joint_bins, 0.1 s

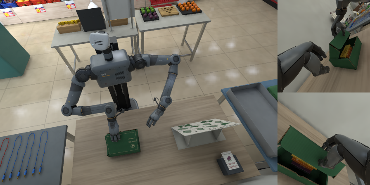R joints 35 45 -59 129 6 -92 81, 513 -75 958, 17 -2 -98, 98 -11 18, 40, tips 17 21 123, 26 76 124, 6 79 124, -16 80 121. L joints 6 86 -39 119 -4 14 66, 496 186 960, 32 -42 -85, -52 67 -53, 31, tips 17 -23 123, 26 -70 125, 6 -71 124, -13 -40 67. Torso joints 675. Base. Camera 846 36 1975, -54 12 -83, 26 96 -4

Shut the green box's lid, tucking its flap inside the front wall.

128 128 128 126 128 129 128 62 127 124 128 129 130 129 128 130 129 128 126 128 128 128 128 128 128 128 128 83 128 128 128 128 128 128 128 128 128 128 128 128 128 128 128 128
